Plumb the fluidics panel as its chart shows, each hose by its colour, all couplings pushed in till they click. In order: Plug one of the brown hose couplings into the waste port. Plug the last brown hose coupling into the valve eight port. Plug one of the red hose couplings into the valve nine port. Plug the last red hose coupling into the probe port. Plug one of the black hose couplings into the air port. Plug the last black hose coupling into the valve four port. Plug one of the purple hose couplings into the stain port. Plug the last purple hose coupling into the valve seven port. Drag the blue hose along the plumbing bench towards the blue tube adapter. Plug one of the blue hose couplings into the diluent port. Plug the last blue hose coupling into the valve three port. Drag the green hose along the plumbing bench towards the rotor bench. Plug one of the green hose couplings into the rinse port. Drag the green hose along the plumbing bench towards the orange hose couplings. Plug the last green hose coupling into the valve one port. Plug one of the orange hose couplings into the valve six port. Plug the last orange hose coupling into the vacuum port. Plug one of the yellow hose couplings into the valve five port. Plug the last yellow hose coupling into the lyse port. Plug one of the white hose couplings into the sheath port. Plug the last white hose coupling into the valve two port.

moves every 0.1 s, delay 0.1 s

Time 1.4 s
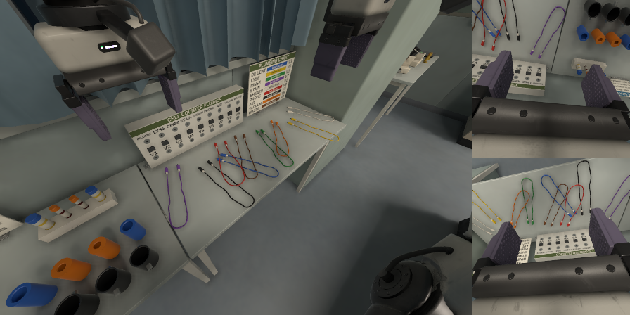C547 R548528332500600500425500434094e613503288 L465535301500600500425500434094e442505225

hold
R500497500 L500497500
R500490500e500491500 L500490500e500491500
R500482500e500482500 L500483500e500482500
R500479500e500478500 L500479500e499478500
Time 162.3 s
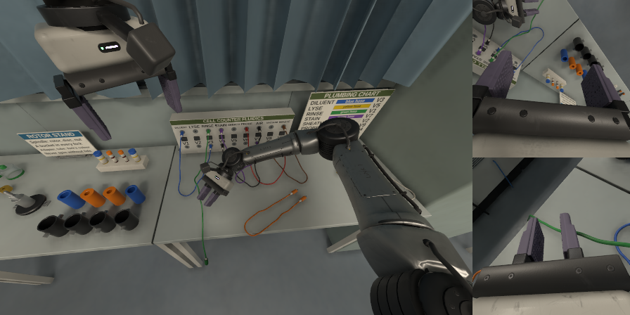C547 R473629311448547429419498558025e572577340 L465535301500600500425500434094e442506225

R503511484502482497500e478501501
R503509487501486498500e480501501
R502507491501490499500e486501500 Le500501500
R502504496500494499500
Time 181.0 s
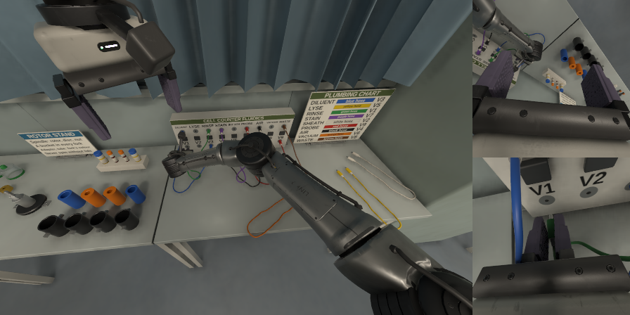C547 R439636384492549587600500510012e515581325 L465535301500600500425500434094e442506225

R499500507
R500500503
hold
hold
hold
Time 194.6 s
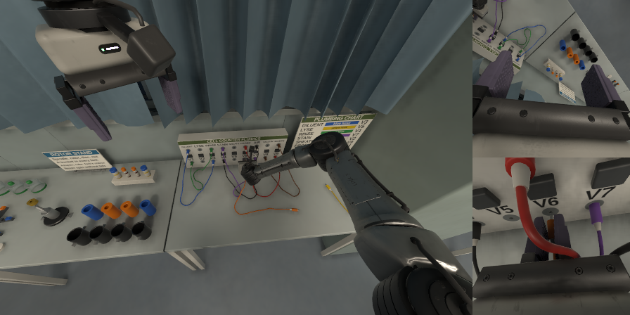C547 R513667395491549587599500511011e575589338 L465535301500600500425500434094e442506225

hold
hold
R500500502
R500500504
R499500506
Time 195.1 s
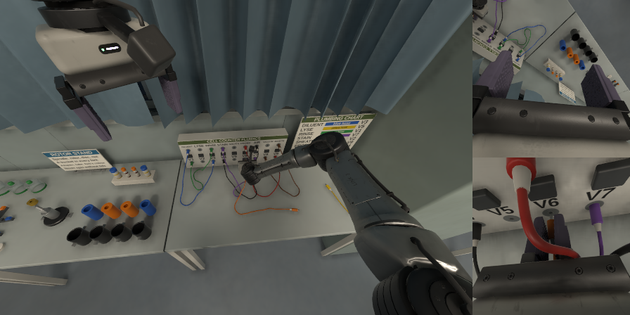C547 R513666396491549587599500511011e575589338 L465535301500600500425500434094e442506225

R499499508501500500500
R500497511
R499496515502500500500
R499494521
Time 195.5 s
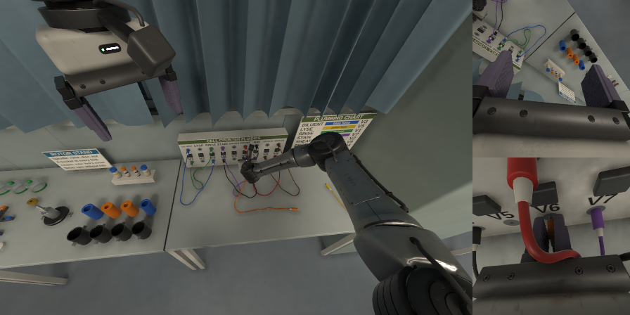C548 R512666398491549587599500511011e574589339 L465535301500600500425500434094e442506225

R498493525503500501500
R498493525
R499493518
R500496509502501500500
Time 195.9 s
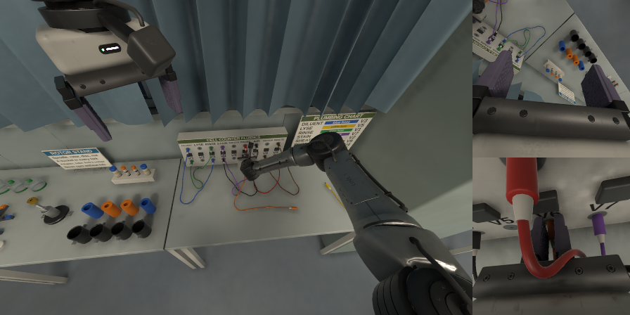C548 R512666400490549586599500511012e574589339 L465535301500600500425500434094e441505226

R501499501501501500500
R500499500
R500499499
R500499499500500500500
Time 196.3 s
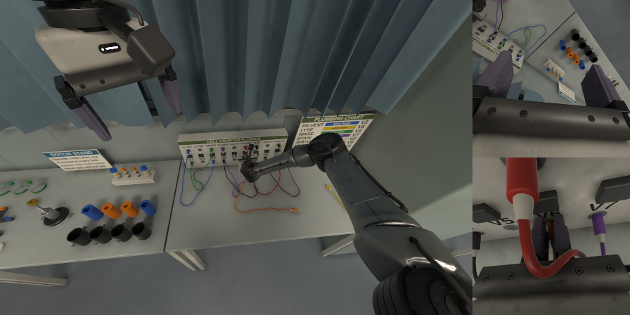C547 R512667399491549587599500510011e574590338 L465535301500600500425500434094e442506225

hold
hold
R500500499500500500510
R500500499500500500509
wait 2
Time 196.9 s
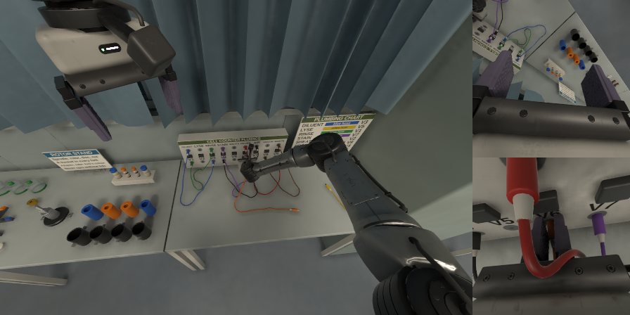C547 R512667399491549587599500510013e574590338 L465535301500600500425500434094e442506225

R501500500
hold
R501499499
R501494489e504493501
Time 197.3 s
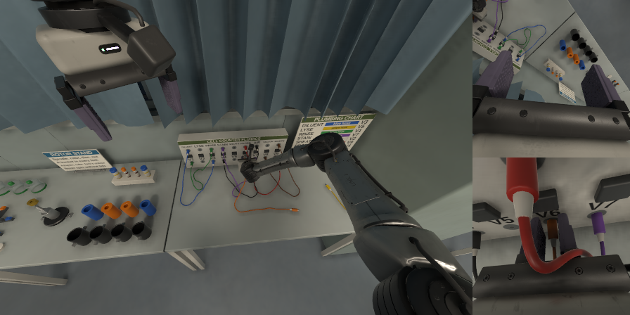C547 R512667399491549587599500510020e574590338 L465535301500600500425500434094e442506225

R499489478
R487488473
R476489472500501500500
R480488470499507500500
